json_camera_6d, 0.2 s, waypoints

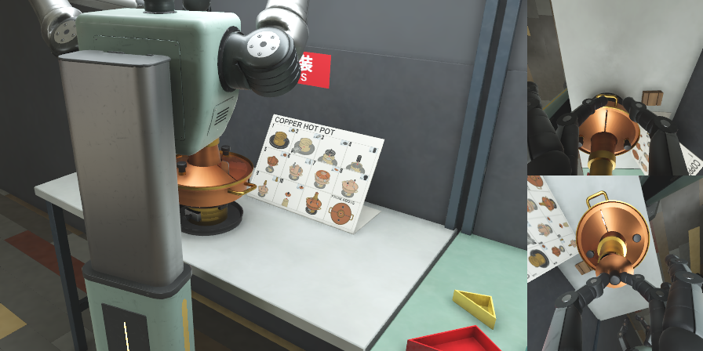R -181 -256 1364, -2 92 40, -82 22 -53, 12, tips 0 -16 144, 23 78 145, 0 14 145, -23 78 145. L -369 -235 1577, 0 91 41, 62 -32 71, 21, tips 0 20 145, 23 -102 129, 0 -19 146, -23 -103 129. Base. Camera 748, 1 -92 -40
{"right": {"position": [-0.181, -0.256, 1.364], "rotation": [0.574, 0.337, -0.746, -0.819, 0.218, -0.531], "gripper": 0.012, "thumb": [0.000, -0.016, 0.144], "index": [0.023, 0.078, 0.145], "middle": [0.000, 0.014, 0.145], "ring": [-0.023, 0.078, 0.145]}, "left": {"position": [-0.369, -0.235, 1.577], "rotation": [-0.783, -0.255, 0.568, 0.622, -0.320, 0.714], "gripper": 0.021, "thumb": [0.000, 0.020, 0.145], "index": [0.023, -0.102, 0.129], "middle": [0.000, -0.019, 0.146], "ring": [-0.023, -0.103, 0.129]}, "base": [0.000, 0.000, 0.000]}

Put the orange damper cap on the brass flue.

{"right": {"position": [-0.180, -0.249, 1.369], "rotation": [0.574, 0.337, -0.746, -0.819, 0.219, -0.531], "gripper": 0.000, "thumb": [0.000, -0.007, 0.141], "index": [0.023, 0.077, 0.146], "middle": [0.000, 0.000, 0.140], "ring": [-0.023, 0.078, 0.145]}, "left": {"position": [-0.370, -0.235, 1.577], "rotation": [-0.783, -0.256, 0.567, 0.622, -0.319, 0.715], "gripper": 0.022, "thumb": [0.000, 0.020, 0.145], "index": [0.023, -0.102, 0.129], "middle": [0.000, -0.019, 0.146], "ring": [-0.023, -0.103, 0.129]}, "base": [0.000, 0.000, 0.000]}
